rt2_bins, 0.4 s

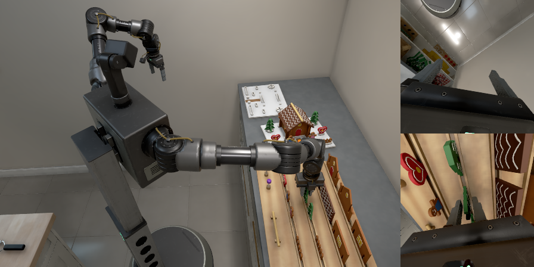R 558 -512 61, 0 0 -100, 76 -65 0, 24. L 441 455 332, 0 0 -100, 0 100 0, 110. Base. Camera -224 -895 1189, 41 62 -67, 78 -62 -10

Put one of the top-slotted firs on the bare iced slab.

0 128 128 128 128 128 128 215 128 128 128 128 128 128 0 128 128 128
